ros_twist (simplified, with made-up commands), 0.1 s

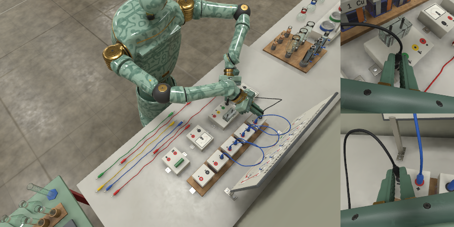R 754 83 904, 76 32 -57, 38 -92 0, 10. L 577 76 852, 49 -64 -59, -79 -62 2, 10. Base. Camera 935 -526 1854, -44 28 -85, 68 73 -11

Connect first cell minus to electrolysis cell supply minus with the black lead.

right_twist: {linear: {x: 0.000, y: 0.002, z: -0.042}, angular: {x: 0.00, y: 0.00, z: 0.00}}
right_gripper: {position: 0.000}
left_twist: {linear: {x: -0.005, y: 0.002, z: -0.042}, angular: {x: 0.00, y: 0.00, z: 0.00}}
left_gripper: {position: 0.000}
cmd_vel: {linear: {x: 0.000, y: 0.000}, angular: {z: 0.00}}
